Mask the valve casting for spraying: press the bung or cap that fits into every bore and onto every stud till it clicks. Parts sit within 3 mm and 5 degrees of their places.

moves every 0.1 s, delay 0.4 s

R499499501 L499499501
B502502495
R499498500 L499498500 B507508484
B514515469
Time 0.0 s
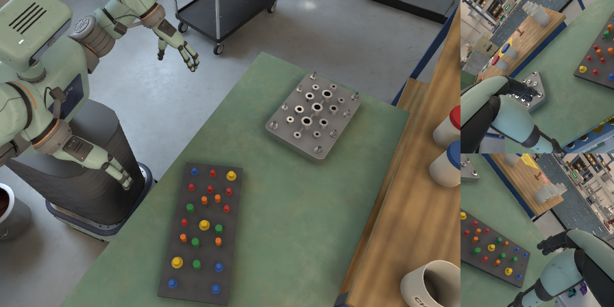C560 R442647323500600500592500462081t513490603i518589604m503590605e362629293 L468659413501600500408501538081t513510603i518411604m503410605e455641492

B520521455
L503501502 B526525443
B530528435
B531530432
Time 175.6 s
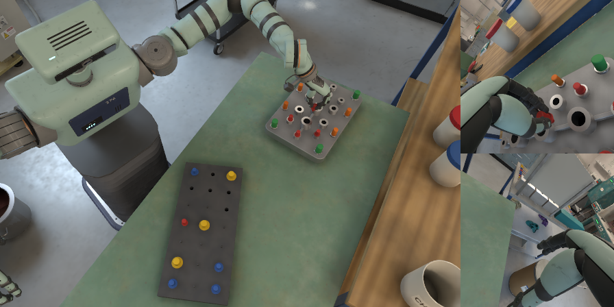C560 R409646278500600500550500414081t513490603i518589604m503590605e331638306 L574702414499600500402500520005t513469604i520452605m506451605e509657482

L524507515500493499500e509505485
L512508508
L504505502501499499500
hold
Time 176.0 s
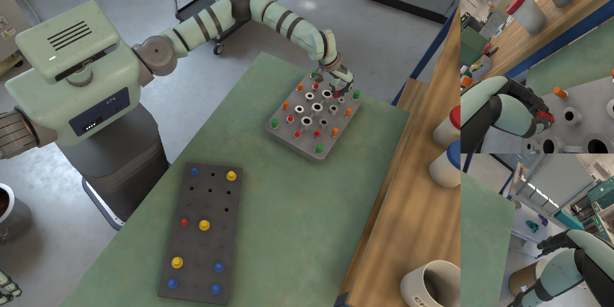C560 R409646279500600500550500414081t513490603i518589604m503590605e331638306 L593703426499600500400499504005t513469604i520452605m506451605e513660477

L499498499500500499500
hold
hold
hold
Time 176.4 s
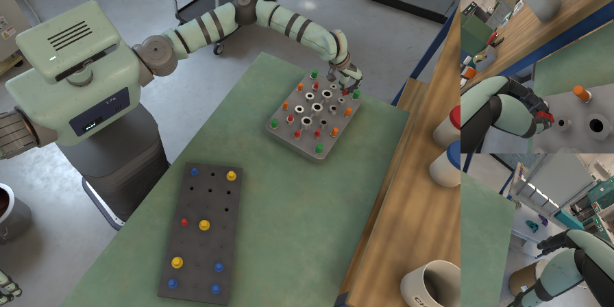C560 R409646279500600500550500414081t513490603i518589604m503590605e331638306 L601706431499600500400499498005t513469604i520452605m506451605e515661473

hold
L498498500
L498498499
hold
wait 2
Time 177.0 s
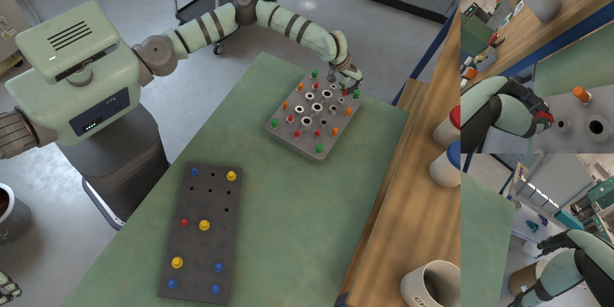C560 R409646279500600500550500414081t513490603i518589604m503590605e331638306 L601706431500600500400500498005t513469604i520452605m506451605e515661473

L497502500
L497507500
L498508500
L498508500
L498507501
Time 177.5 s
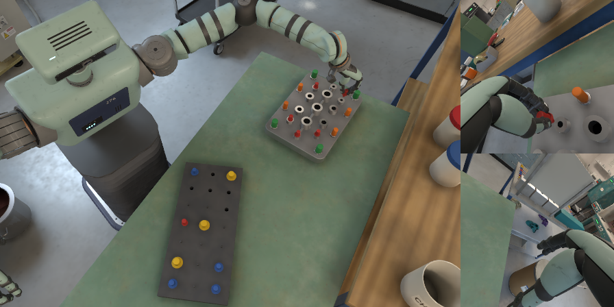C560 R409646279500600500550500414081t513490603i518589604m503590605e331638306 L601706431500600500400500498005t513469604i520452605m506451605e515661473

L499506501
L499507500
L499509500
L499510500
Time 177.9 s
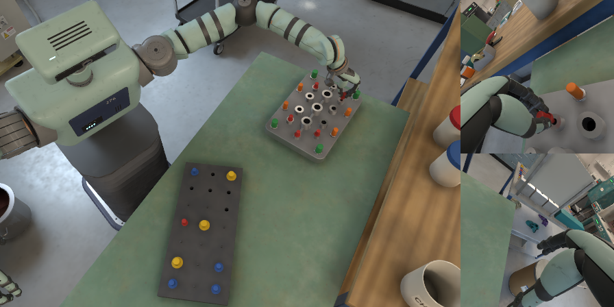C560 R409646279500600500550500414081t513490603i518589604m503590605e331638306 L600711430500600500400500498005t513469604i520452605m506451605e515662474

L499510500t503488496m499507498
L499511500
L500509500
L499508501
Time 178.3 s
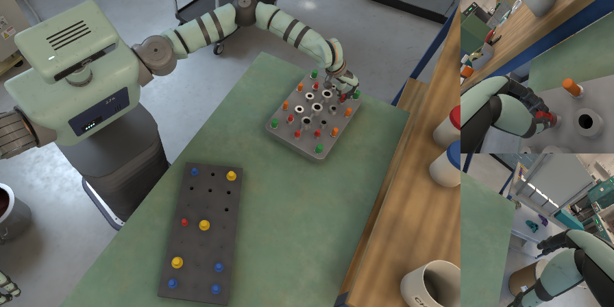C560 R408646279500600500550500414081t513490603i518589604m503590605e331638306 L600713430500600500400500498005t513468604i520452605m506450605e516663474

hold
Lt501487496
hold
L499507501t501490497i499505499m500505499
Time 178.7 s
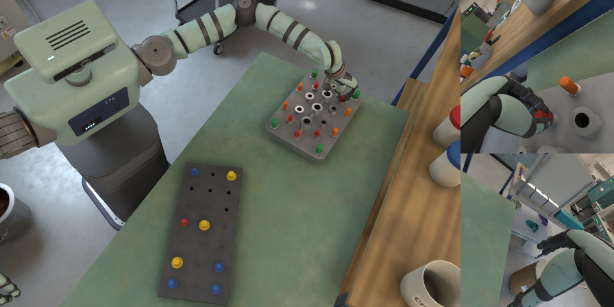C560 R408646278500600500550500414081t513490603i518589604m503590605e332638306 L600715430501600500400501498005t513468604i520452605m505450605e516663473

L499504501t500497499i500502500m500502500
L500500501t500501500i500499500m500499500
L500498501t500502500
L499495501t500502500i500498500m500498500
L498487501t500502500i500497500m500497500
L496480499t500502500i500496500m500496500
L483480488500503500500m500498500
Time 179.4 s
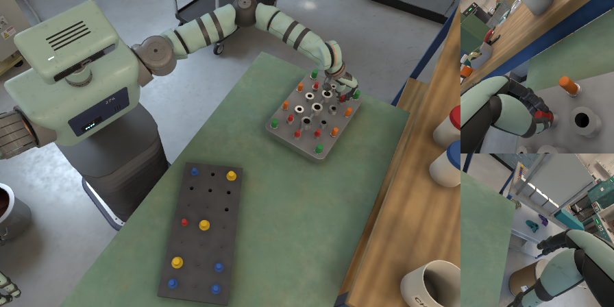C560 R409646278500600500550500414081t513490603i518589604m503590605e332638305 L600714430500600500400500498006t513469604i520451606m505450605e516663473

L469483476500507500500t500502500
L462490469500509500500t500502500
L458496466500511501500t500502500
L457498466500511501500
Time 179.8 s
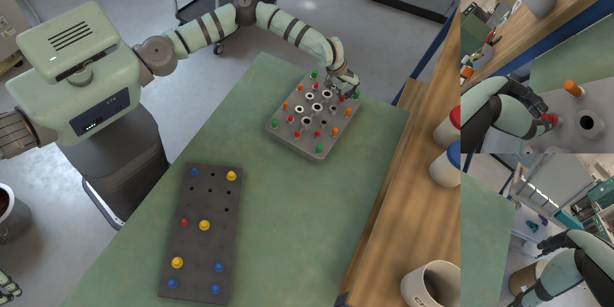C560 R409646279500600500550500414081t513490603i518589604m503590605e331638306 L600710430500600500400500498012t513472605i520448605m505447605e515662474

L457499465499511501500m501500501
L457500465499512501500
L457500466500512501500
L457499466500511501500
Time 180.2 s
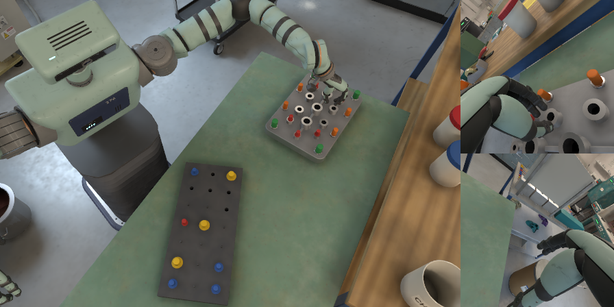C560 R409646279500600500550500414081t513490603i518589604m503590605e331638306 L587706419501600500400501508015t513474605i520446606m505446605e512659478

L457500465500511501500
L457499465500511501500
L457499465500511501500e510502480
L457500465499511501500
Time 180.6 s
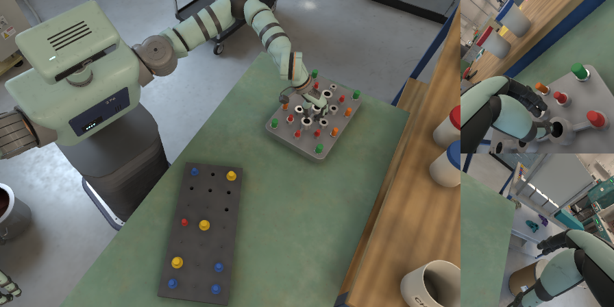C560 R409646279500600500550500414081t513490603i518589604m503590605e331638306 L566706402501600500404501528016t513475605i520446606m506446606e512659478

L457499466499511501500
L457500466500512500500
L458500466500511500500
L458499466500511501500
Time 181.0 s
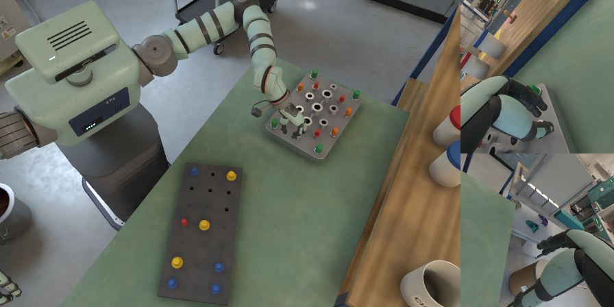C560 R409646278500600500550500414081t513490603i518589604m503590605e331638306 L548706387500600501410500543016t513475605i520446606m506446606e516660471

L457499467500511501500
L457499467499511500500
L458499467499511500500e502502457
L458500467500511501500
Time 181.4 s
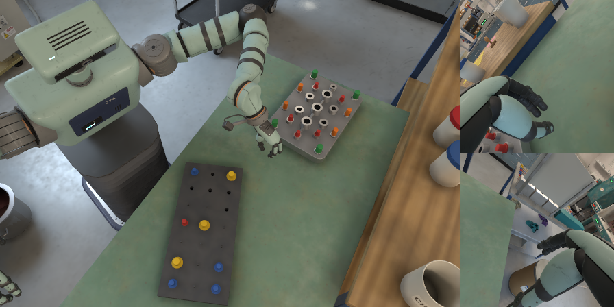C560 R409646278500600500550500414081t513490603i518589604m503590605e331638306 L531707373501600500417500556016t513475605i520446606m506446606e521662459

L457499467500511501500
L458499467499511500500
L458499467499511500500
L458500467499511501500
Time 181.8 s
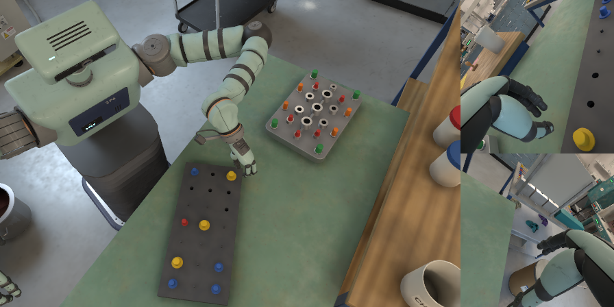C560 R409646278500600500550500414081t513490603i518589604m503590605e331638306 L510707356501600500429500571016t513475605i520446606m506446606e523663442

L459500467499511501500
L462502470499511500500
L467505474499509500500
L478509483499506500500
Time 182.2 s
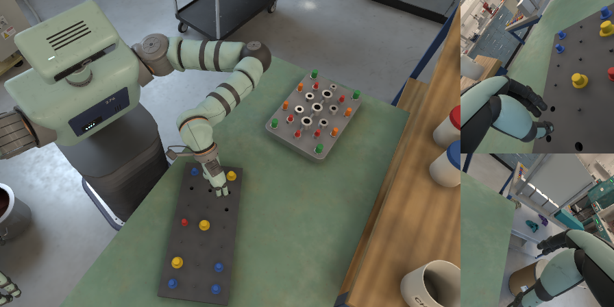C560 R409646278500600500550500414081t513490603i518589604m503590605e331638306 L492707340500600501442500582016t513475605i520446606m506446606e521664421

L489511492499504500500
L496506498
hold
hold
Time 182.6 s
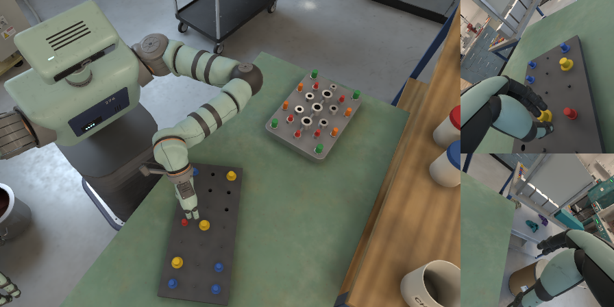C560 R408646278500600500550500414081t513490603i518589604m503590605e331638306 L475709326500600501456499590016t513475605i520446606m506446606e514666404

hold
L500499501
hold
L502500503
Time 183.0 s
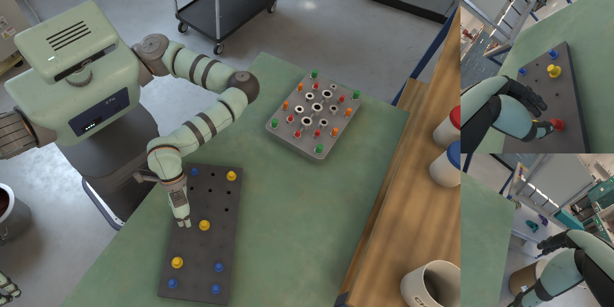C560 R409646278500600500550500414081t513490603i518589604m503590605e331638306 L472712324500600500459500591016t513475605i520446606m506446606e512669401

hold
hold
hold
L499504501
L499511502
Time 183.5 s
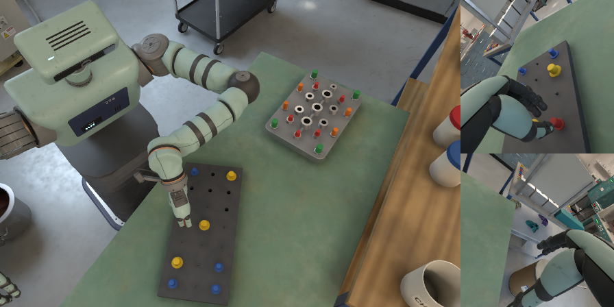C560 R408646278500600500550500414081t513490603i518589604m503590605e331638306 L472713324500600500459500591016t513475605i520446606m506446606e513669401

L500513502
L500511501t500497500i500503500m500504500
L500508501t500495500i500506500m500506500
L500504502t500495500m500506500
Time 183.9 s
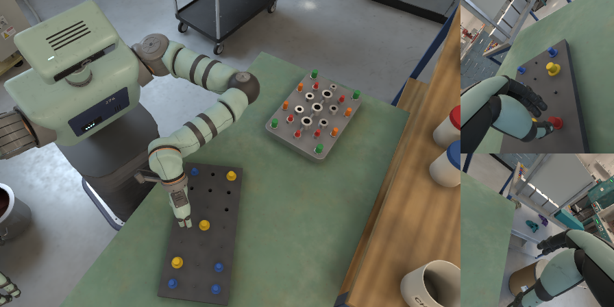C560 R408646278500600500550500414081t513490603i518589604m503590605e331638306 L472715324500600500459500591016t513475605i520446606m506446606e513670401

L500501502t500495500i500506500m500506500
L500500502t500499499i500502499m500502499
L500500501t500494498i499503499m499503498
Lt501488496i499505498m499505497
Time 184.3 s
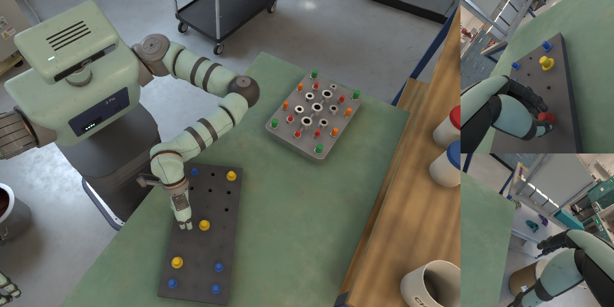C560 R408646278500600500550500414081t513490603i518589604m503590605e331638306 L472720324500600500459500591010t513472605i520450606m506450606e513673401

Lt502485495i499506498m499506497
hold
L500498502i498507497m500506497
L500490502
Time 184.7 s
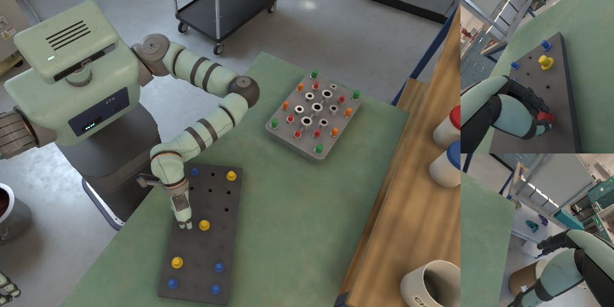C560 R408646278500600500550500414081t513490603i518589604m503590605e331638306 L472720324500600500459500591007t513471605i520452605m505452605e513674401

L501479502
L506467507500496500500
L514460515500492500500
L524467525500491500500
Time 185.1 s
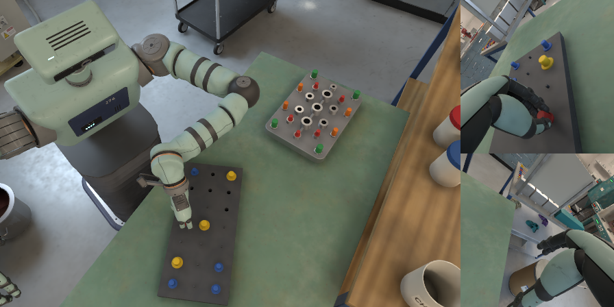C560 R408646278500600500550500414081t513490603i518589604m503590605e331638306 L472720324500600500459500591005t513470604i520452605m505453605e513674401

L533479533500490500500
L538490538500489500500
L540496539500488500500
L539498539501488500500
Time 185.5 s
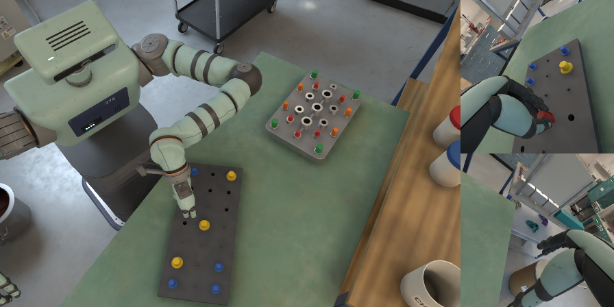C560 R408646278500600500550500414081t513490603i518589604m503590605e331638306 L477706328500600500452500588005t513470604i520451605m505453605e514665405

L539498539501489500500
L539499540501489500500
L539499540501489500500t500487496
L540499539501489500500
